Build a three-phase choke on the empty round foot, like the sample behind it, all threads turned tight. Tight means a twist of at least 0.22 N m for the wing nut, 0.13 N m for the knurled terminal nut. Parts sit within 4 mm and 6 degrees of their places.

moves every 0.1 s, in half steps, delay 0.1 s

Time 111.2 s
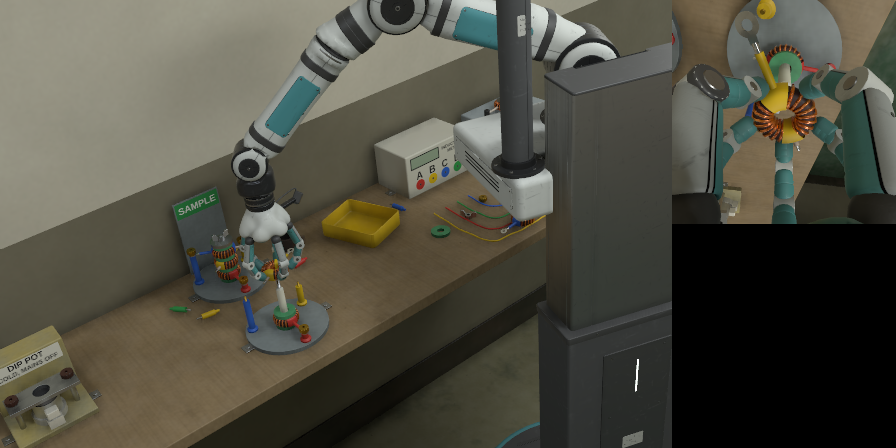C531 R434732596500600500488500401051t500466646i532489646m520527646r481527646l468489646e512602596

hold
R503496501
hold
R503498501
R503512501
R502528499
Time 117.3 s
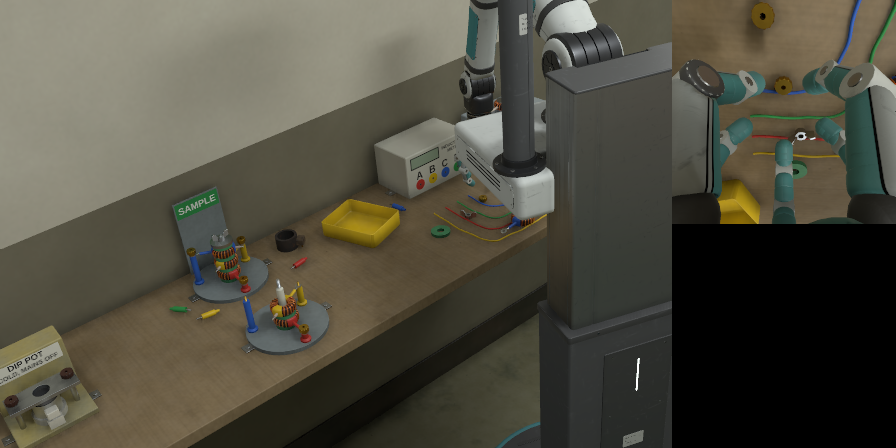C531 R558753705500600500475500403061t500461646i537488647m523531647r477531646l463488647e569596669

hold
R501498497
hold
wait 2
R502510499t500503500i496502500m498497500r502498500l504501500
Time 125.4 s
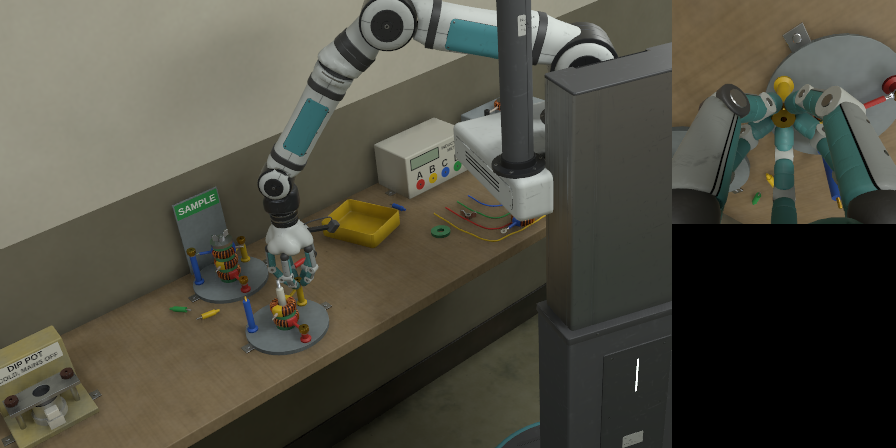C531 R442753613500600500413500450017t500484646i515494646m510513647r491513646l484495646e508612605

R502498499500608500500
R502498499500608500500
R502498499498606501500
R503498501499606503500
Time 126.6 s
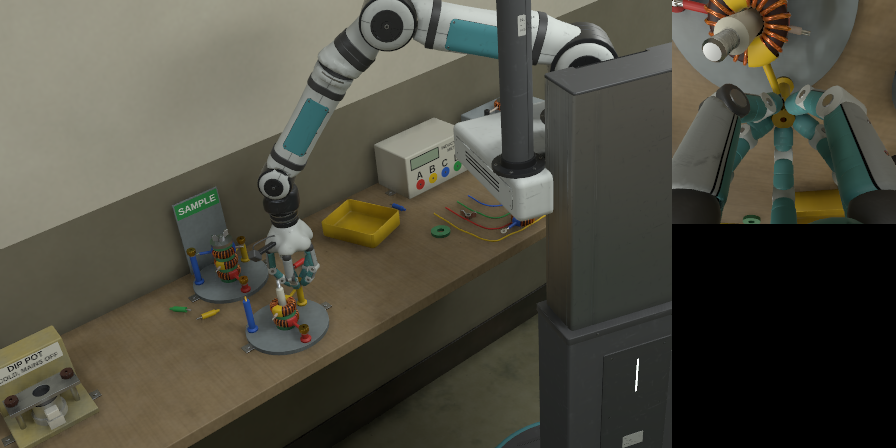C531 R442753613500600500531500595017t500484646i515495646m509513646r490513646l484494646e508613606

R502498499501608502500
R502496499501608502500i490504495
R502496499500600500500
R502498499500590500500
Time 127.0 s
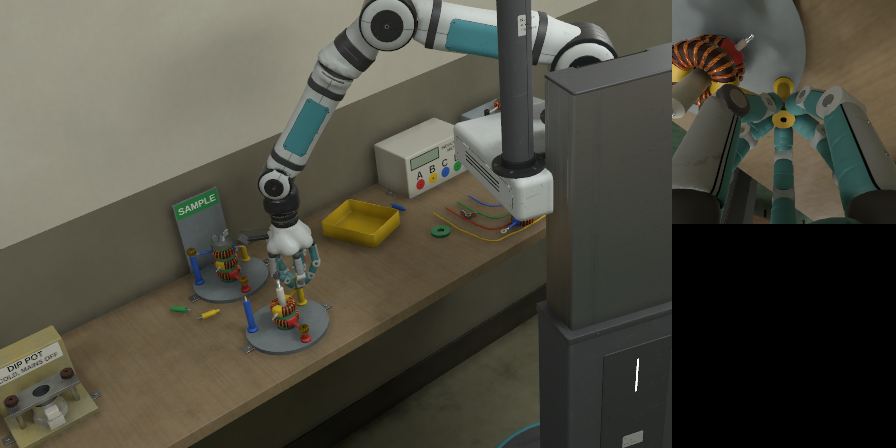C531 R442753613500600500590500544017t500484646i515495646m509514646r490513646l484494646e508613605

R502498499500564500500
R502496499501528502500
hold
R502498499500500500500
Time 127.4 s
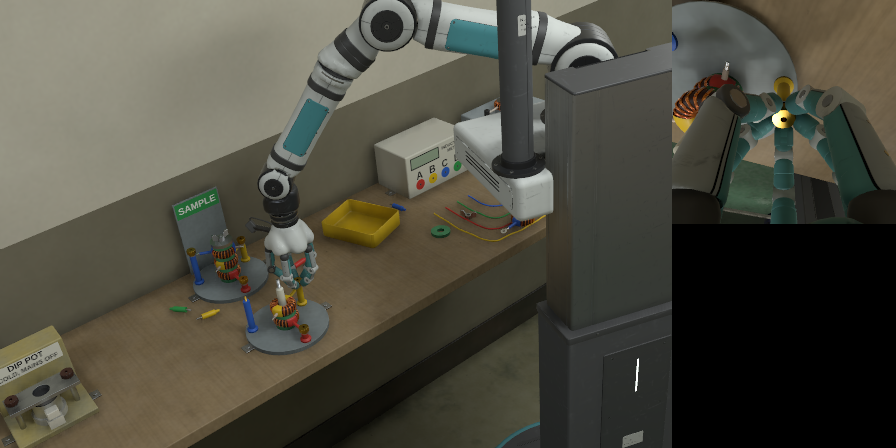C531 R442753613500600500600500509017t500484646i515495646m509514646r490513646l484494646e508613605

hold
Rt500508496l510502495
R502496499500498500500t500504498i495502497m497495497r503496497l505501497
R502496499500496500500t500499500i500500501m500500501r500500501l500499500
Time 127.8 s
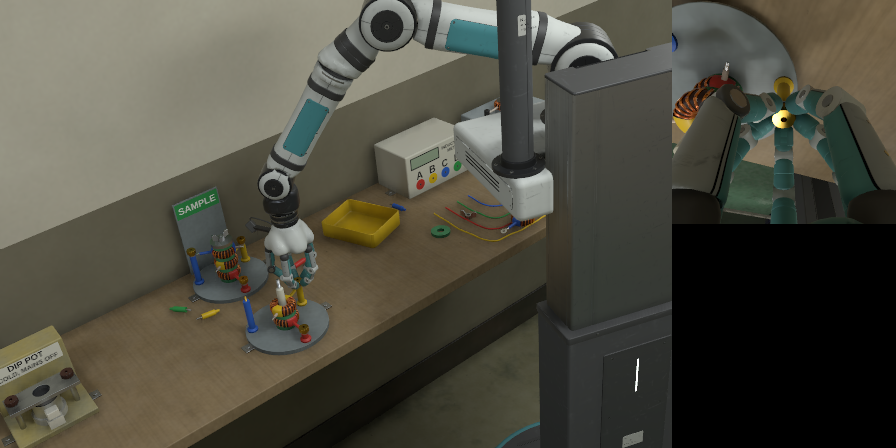C531 R442753613500600500600500508017t500484646i515495646m509514646r490513646l484495646e508613605

R502498499500488500500i501500500m500501500r500501500l499500500
R502498499500478500500t500499500
R502498499500456500500i501499499m500500499r500500499l499500500
R502496499500428500500t500499499i501499499m501501499r499501499
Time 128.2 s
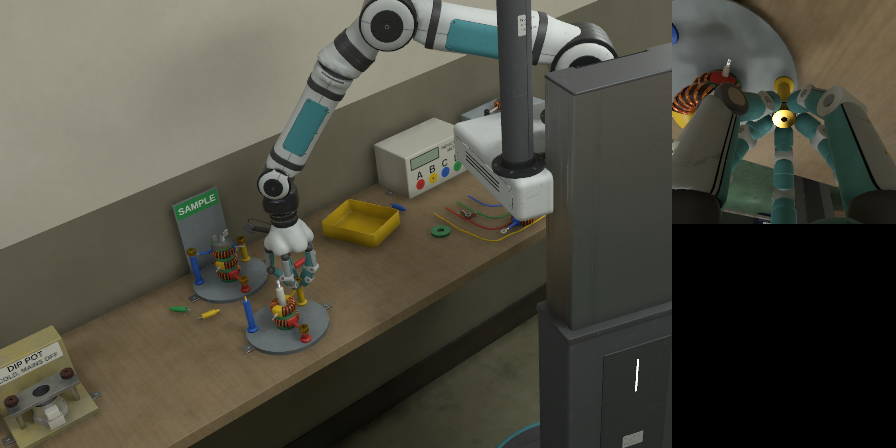C531 R442753613500600500598499521021t500482646i517495647m510516647r489515647l483494646e508613605

R502496499498408501500t500499500l499499500
R503496501498398501500
R504498499500394500500m501500500l501500500
R504498499500394500500l501500500
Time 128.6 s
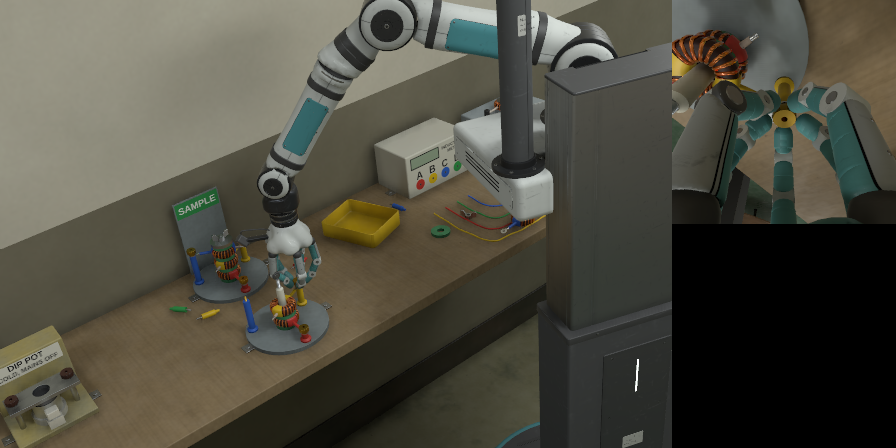C531 R442753613500600500569500572023t500481646i518494646m511516646r488516646l482494646e508612606

R503498498500394500500
R502498499500394500500t500499500i501500500l499500500
R502498499500394500500i501499501
R503498501500394500500
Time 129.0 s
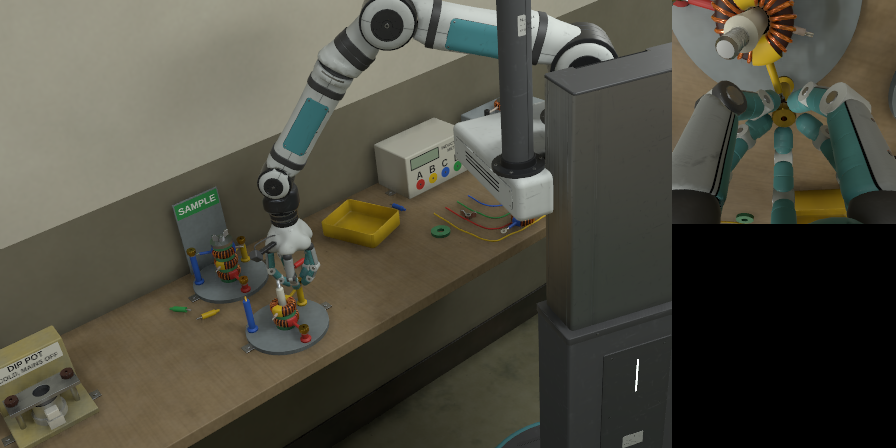C531 R442753613500600500487500599023t500481646i518494646m511516646r488516646l482493646e508612605

R503498501500394500500
R503498501500394500500
R502498499500394500500r500501501
R502498499500394500500m501500500l499500500
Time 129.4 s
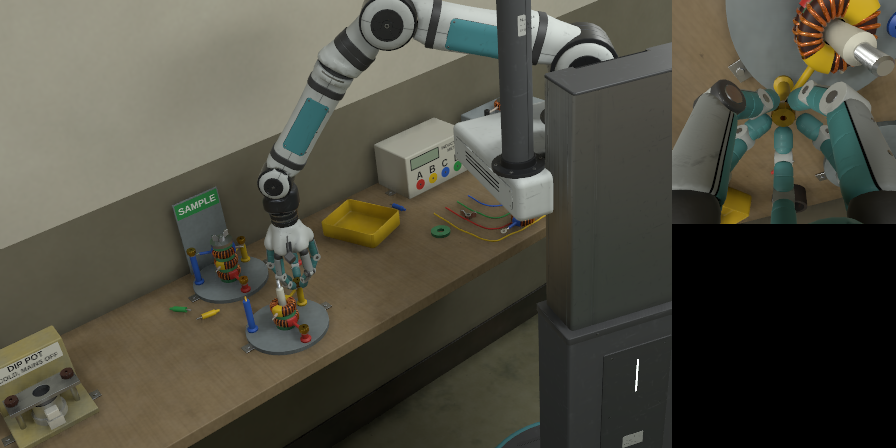C531 R442753613500600500426500568024t500480646i519493647m511516646r488516646l482494646e508612605

R502498499500394500500
R502498499500394500500i501500500
R503498501500394500500
R503498501500392500500
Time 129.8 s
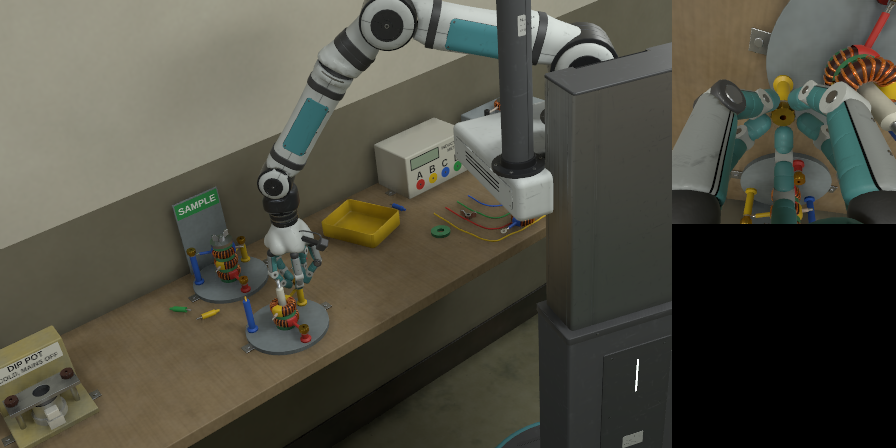C531 R442753613500600500401500485025t500480646i519493647m512516646r488517647l481494646e508612606

R502498499500392500500
R503498498500394500500
R503498498500394500500
R502496499501394502500
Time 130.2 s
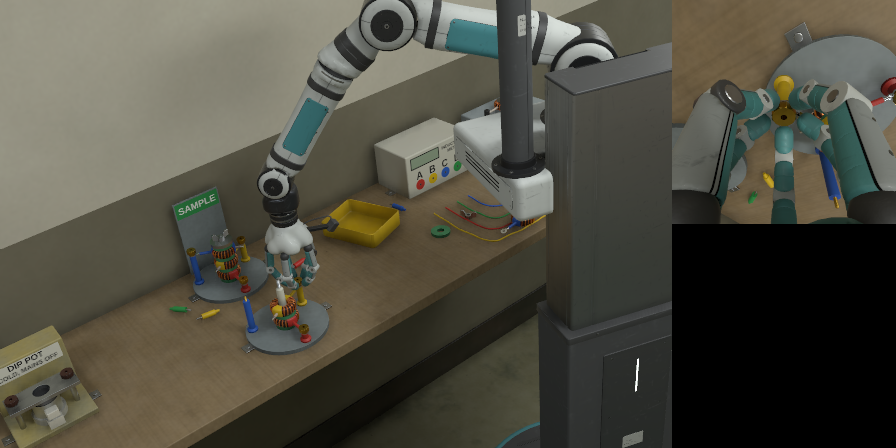C531 R442753613500600500442500419025t500480646i520493647m512516646r488517647l481494646e508612606

R502498499501394502500
R503498501500394500500
R503500501500394500500
R502500499500394500500
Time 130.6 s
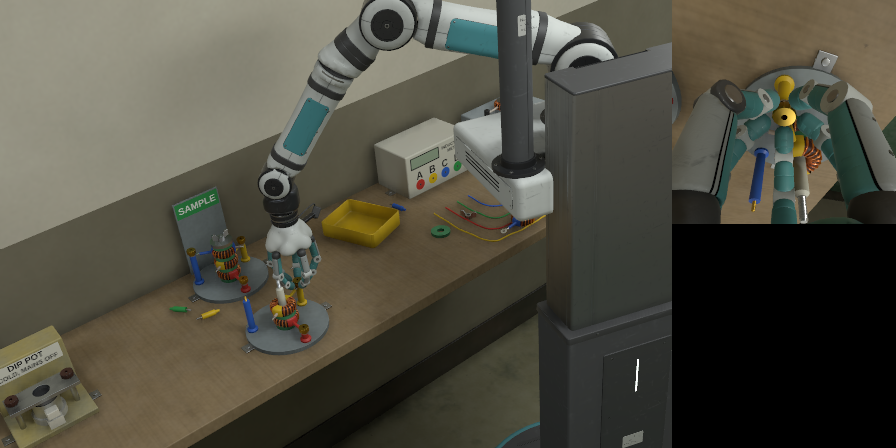C531 R442753613500600500507500400025t500480646i520493647m512516646r488517647l481494646e508612605

R503500498500400500500
R502498499500412500500
R503496501501434502500
R503498501501468502500
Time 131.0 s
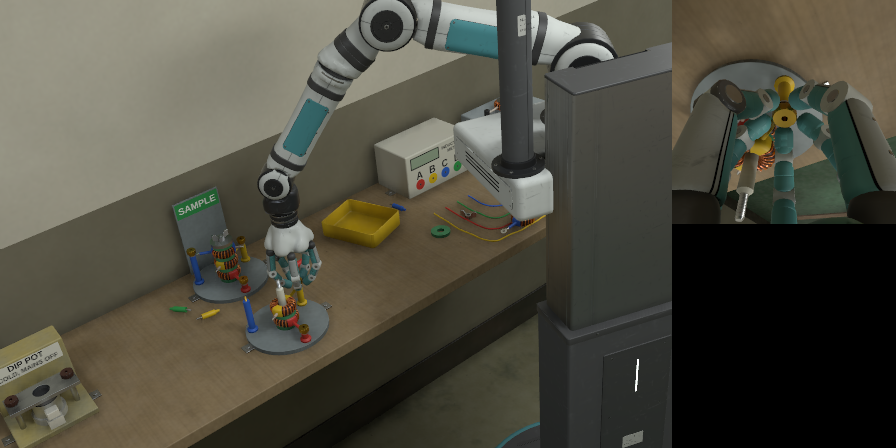C531 R442753613500600500576500436025t500480646i520493647m512516646r488517647l481494646e508612605

R502498499500492500500
hold
R502498499500500500500
R503498501500502500500t500503500i497501499m498498500r502497499l502501500
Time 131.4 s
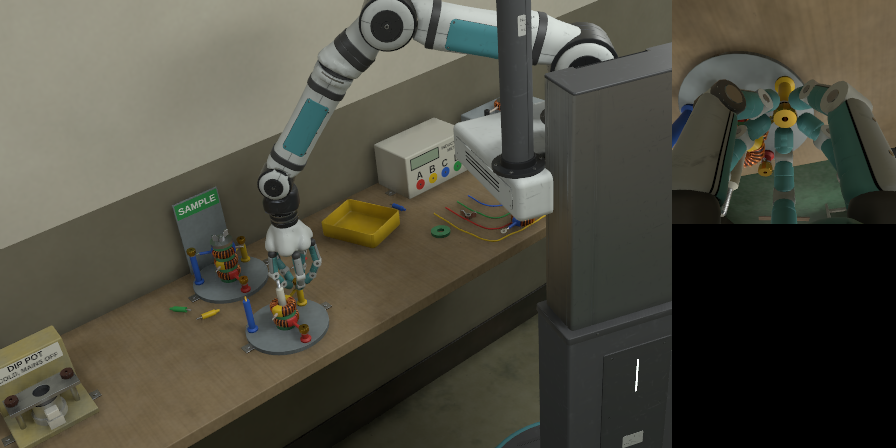C531 R442753613500600500582500442025t500480646i520493647m512516646r488517647l481494646e508613605

R503498501500504500500t500505500i495502499m497497500r503495499l504501500
R502496499500512500500i495502500m497496500r503496500
R502496499500520500500i496502500m497496500r500501500l504501500
R502498499501538502500t500499500i501500500m500500499r500501500l504502500
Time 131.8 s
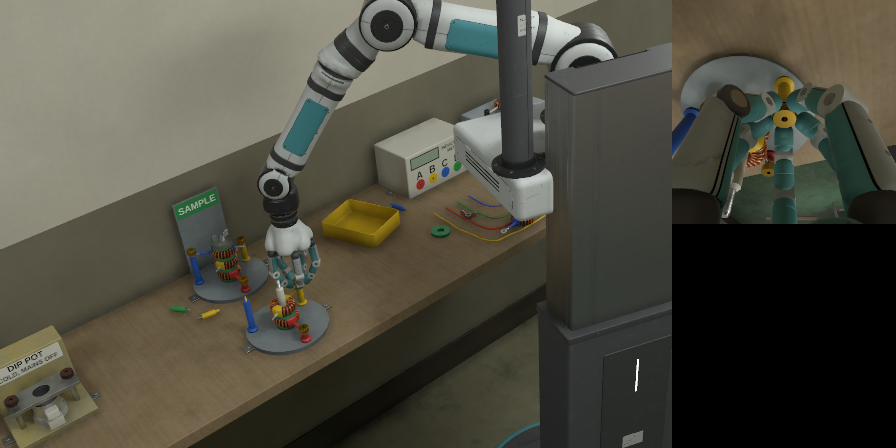C531 R442753613500600500578500437019t500483647i517494647m511514647r490515647l483494646e508613605

R502498499501566502500t500502499i497501499m498498499r502497499l501501500
R503498498500588500500t500506497i493503496m495494496r505492496l505501497
R503498498500600500500t500509496i488505494m491490494r507489494l510502494
R502498499500606500500t500510495i486505492m491489492r508489493l512503493
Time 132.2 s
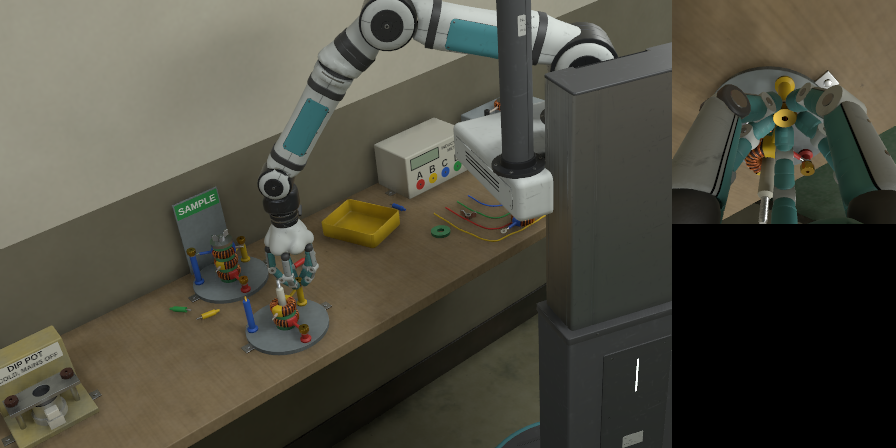C531 R442753613500600500536500407018t500484647i516494647m511513647r490514647l484495647e508612605

R502498499500606500500
R502498499500606500500m491490493
R502498499500608500500
R502498499499608503500
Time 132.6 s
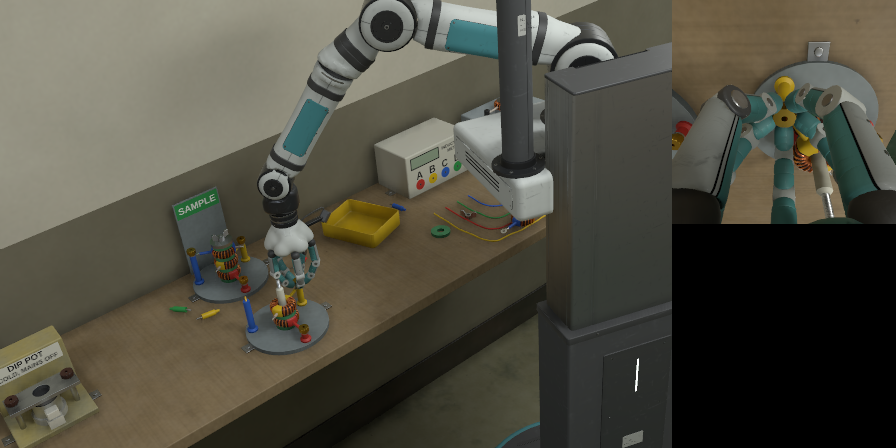C531 R442753613501600500458500409017t500484647i516494647m511513646r490513646l485495646e508613605

R502498499501606502500
R502496499500606500500
R502498499500606500500
R502498499498606501500
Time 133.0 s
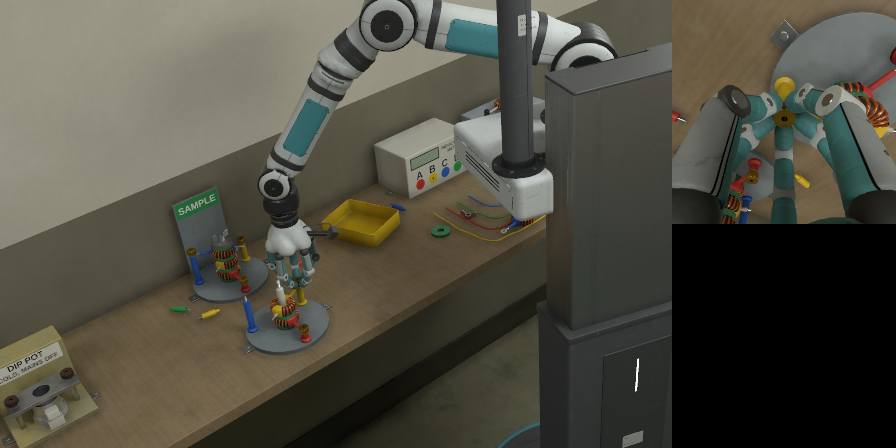C531 R442753613500600500403500476017t500484647i516494647m510513647r490513646l485495646e508613605

R502496499499606503500
R502496499501608502500
R501498497500608500500
R501498497500606500500
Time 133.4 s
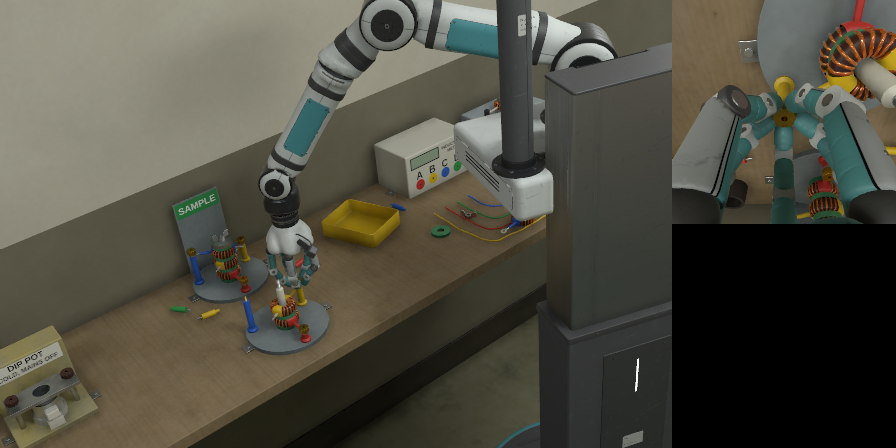C531 R442753613500600500415500553017t500484647i515494646m510513647r490513647l485495646e508613605

R502496499500606500500
R502496499498606501500
R500496500499606503500
R500496500501606502500
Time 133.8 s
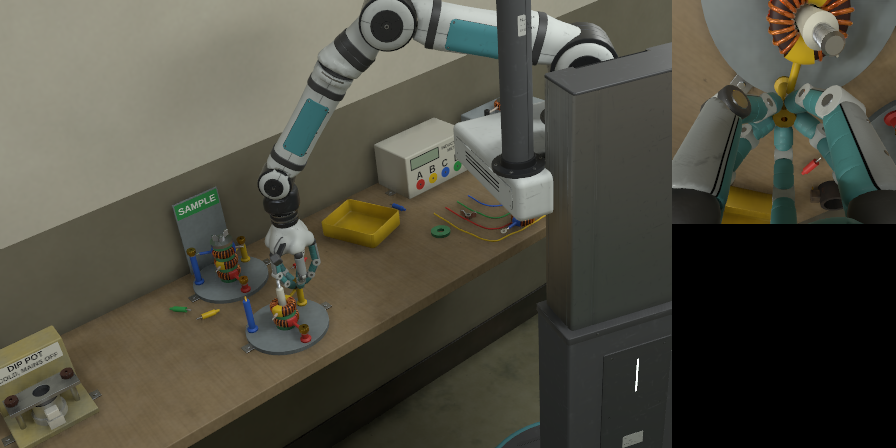C531 R442753613500600500468500595017t500484647i515494647m510513647r490513647l485495646e508613606

R502496499500608500500
R502496499500608500500
R500496500500606500500
R502496499501606502500
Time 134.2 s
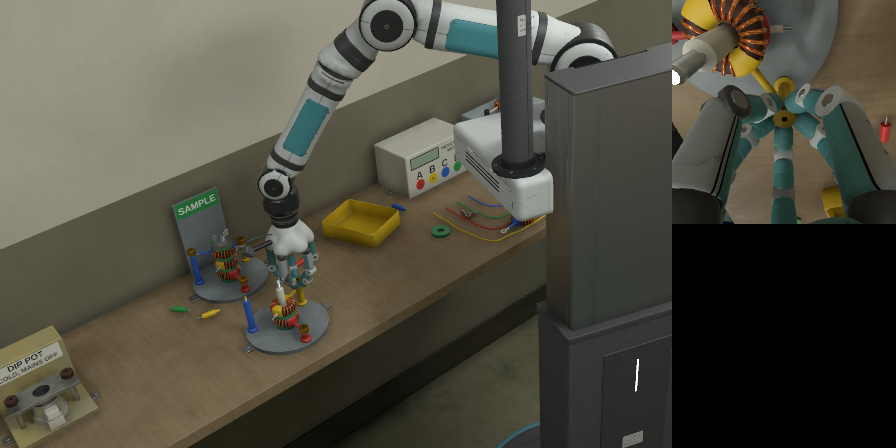C531 R442753613500600500546500589017t500484647i516494647m510513647r490513647l485495646e508613605

R502496499501606502500m492489493r509490493l510503494
R502496499500602500500
R502496499500592500500
R503496501500572500500
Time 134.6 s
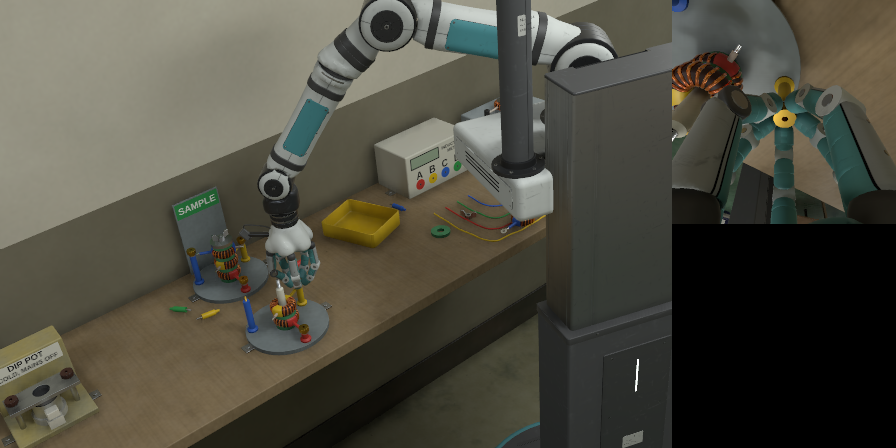C531 R442753613500600500597500525017t500484647i516494647m511513647r490513647l485496646e508613605

R503496501501540502500
Rt500508496i490504495m493492495r507493495l507501497
Rt500507496i491503496m493493495l506501497
hold
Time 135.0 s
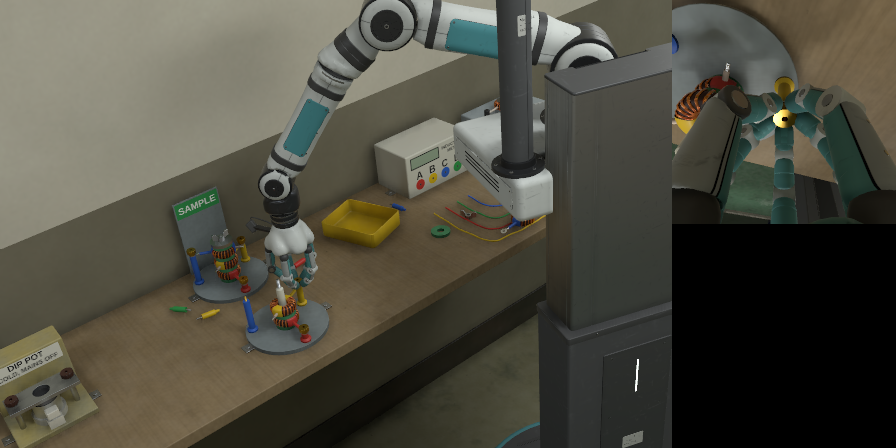C531 R442753613500600500600500507017t500484647i516494647m511513647r490514647l485495646e508612605

hold
R502498499500496500500t500507497i492503496m494493496r506493496
R502496499500492500500t500503499i496502498m497497498r503497498l503500499
R502496499500482500500t500499500i501500500m501500500r500500499l499500500
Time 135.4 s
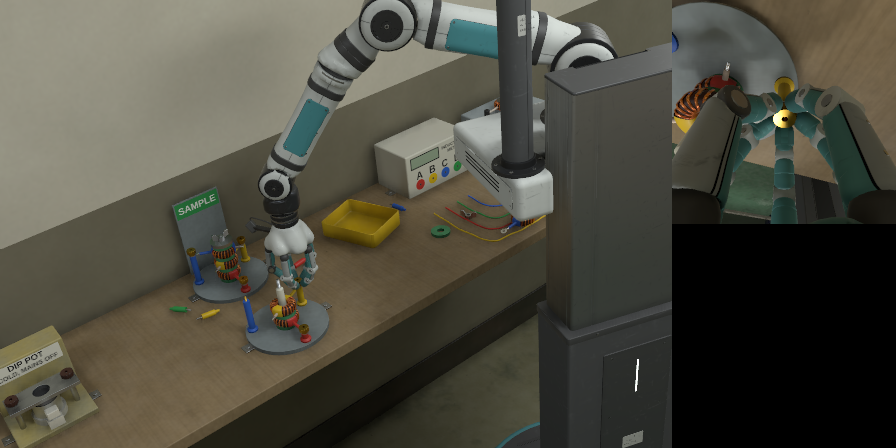C531 R442753613500600500599500510018t500484647i516494647m511514647r490514647l484495646e508612605

R503498501500470500500r500501500
R503496501500446500500m501500500r500501500
R502496499500420500500t500499500i501499500m501500500l499500500
R502496499500404500500t500498500i502499500m501502500r499501500l498500500
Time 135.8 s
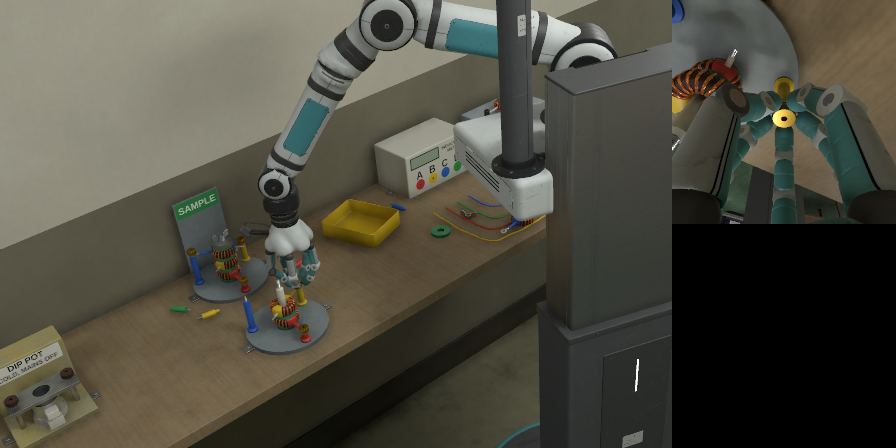C531 R442753613500600500592500540021t500483647i517494647m512515648r489515647l483495647e508612605

R503498501500396500500t500497500i503499500r499502500
R503498501500394500500m501502499r499502499
R504498499500394500500
R503498498500394500500r500500499
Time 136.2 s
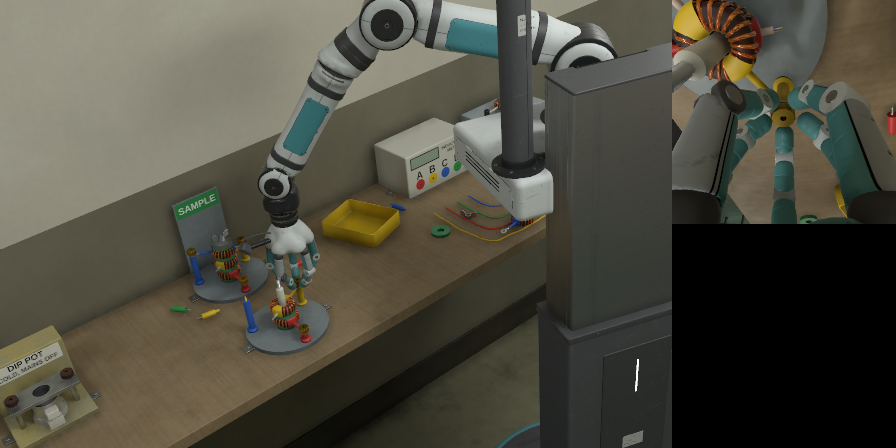C531 R442753613500600500538500592025t500480647i520493647m513516647r488517647l481494647e508612605

R502498499500394500500
R502498499500394500500m499500500r500499500
R503498501500394500500i500501500l500499500
R503498501500394500500
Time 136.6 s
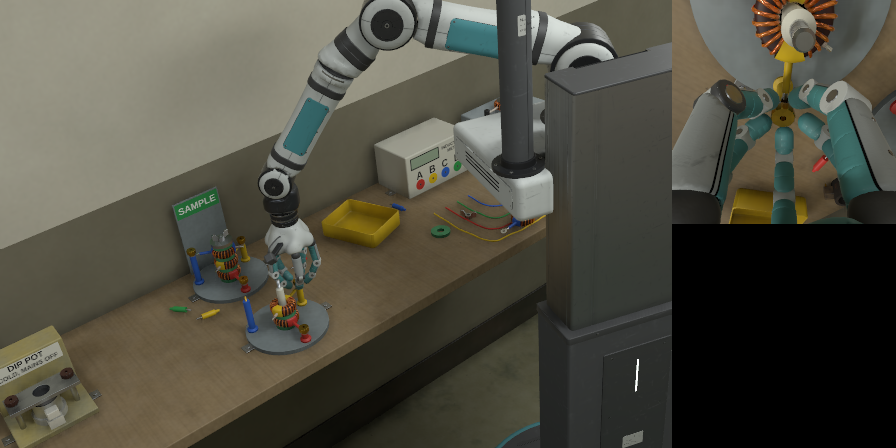C531 R442753613500600500452500588025t500479647i520493647m512517647r488517646l481494647e508612605

R502498499502394499500
R502498499502394499500
R503498498500394500500
R503496501500394500500
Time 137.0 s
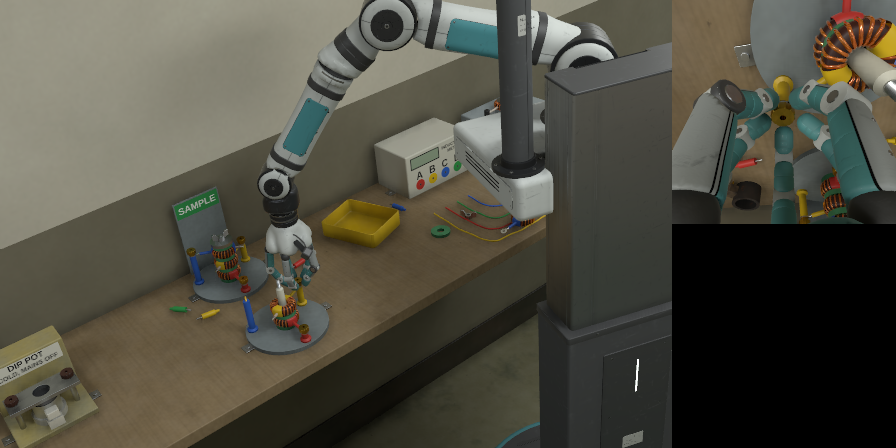C531 R442753613500600500404500527025t500479647i520494647m512517647r488516646l481494647e508612605

R503496501500394500500
R502498499500394500500
R502498499500394500500
R502498499500392500500
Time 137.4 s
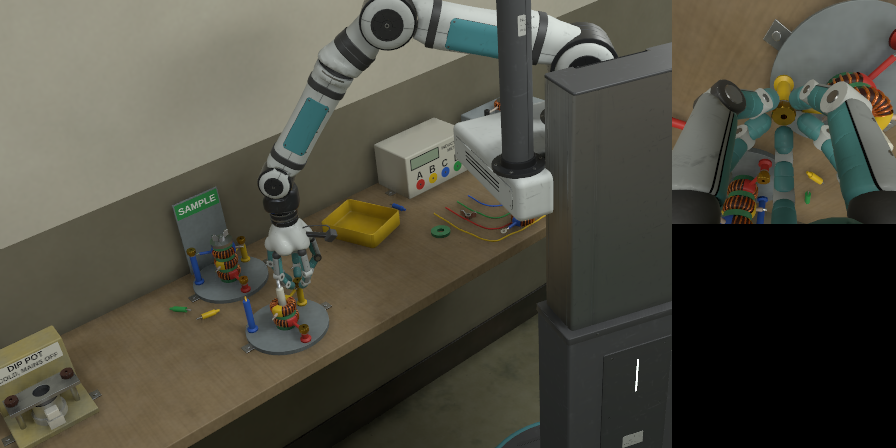C531 R442753613500600500413500450025t500479647i520494647m512517647r488516646l481494647e508612605

R502498499500392500500
R503498501500394500500
R503498501500394500500
R502498499500394500500
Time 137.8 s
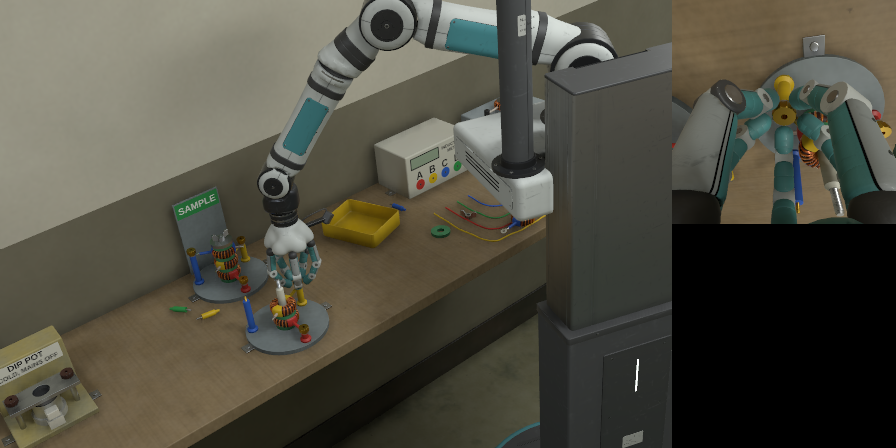C531 R442753613500600500466500406025t500479647i520494647m512517647r488516646l481494647e508612606

R503500498501394502500
R503500498501394502500
R502498499500394500500
R502498499500404500500
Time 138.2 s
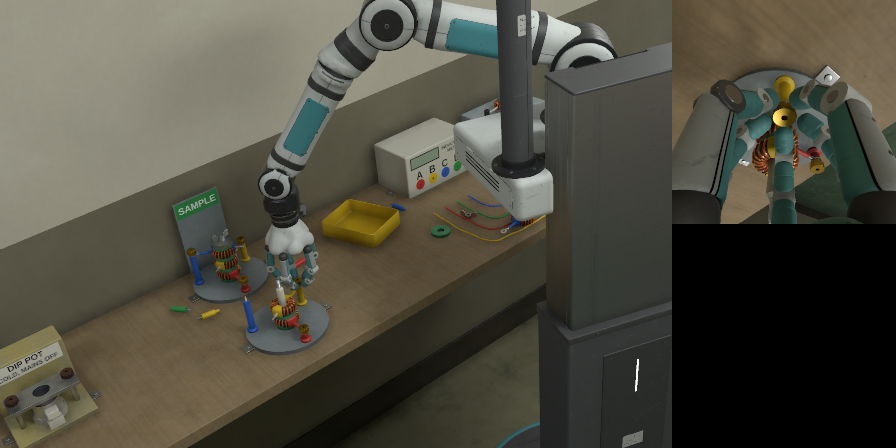C531 R442753613500600500552500414025t500479647i520494647m512517647r488516646l481494647e508613605

R503498501500418500500
R503498501500448500500
hold
hold
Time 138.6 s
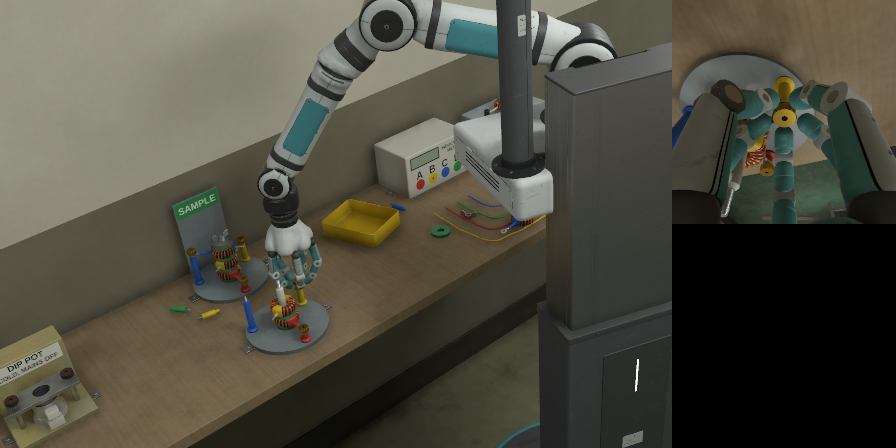C531 R442753613500600500581500441025t500479647i520494647m512517647r488516646l481494647e508613606

R502498499501504502500t500502500i498501499m500499500l501501500
R502498499501508502500t500505500i494502499m498496500r502497500l505502500
R502498499500516500500t500506500m497496500r503497500
R504498499500528500500t500506500i495501500m497496500r503496500l506502500
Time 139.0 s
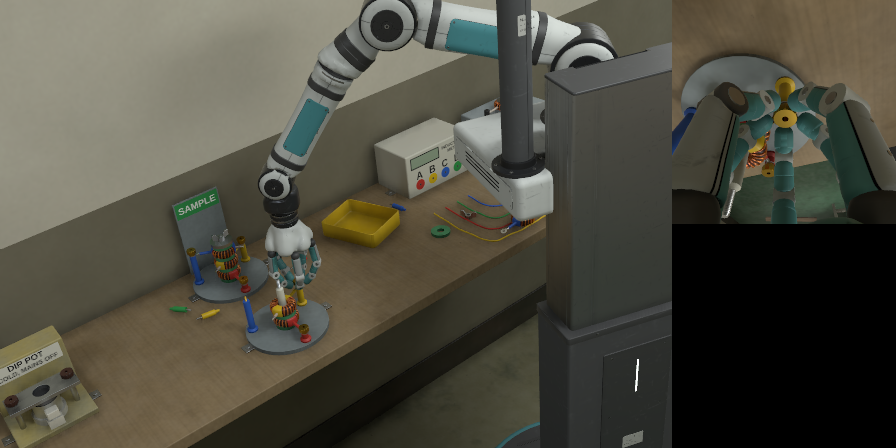C531 R442753613500600500577500436020t500483647i517495647m511515647r489515647l484495647e508613605

R503498498500556500500t500500499i500500499m500500499r503496500l501500499
R503498498500582500500t500504497i495502497m496496497r502496497l506501496
R503500498500596500500t500508495i490504494m493492494r505493495l510503494
R503498501500602500500t500511494i486506492m491489493r506491493l514504492
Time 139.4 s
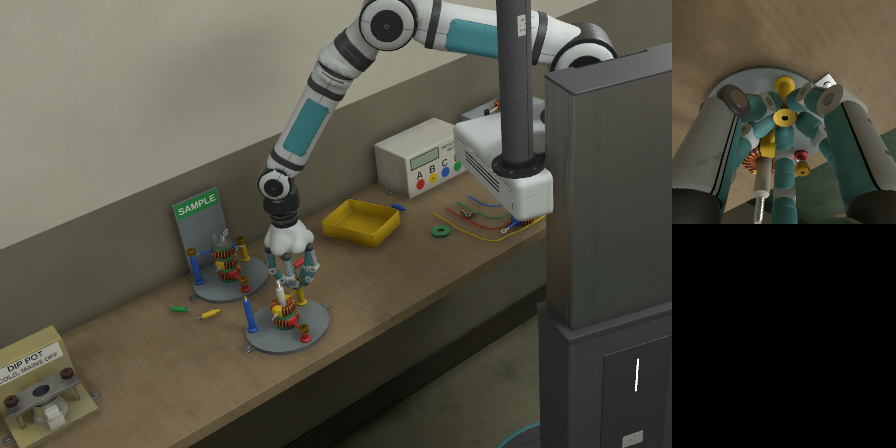C531 R442753613500600500542500409018t500483647i517494647m511514647r490514647l484495647e508612605

R503496501500606500500t500510495i487506493m492490494l513504493
R502496499500608500500m493490494
R503496498500606500500r506490494
R503496498501606502500
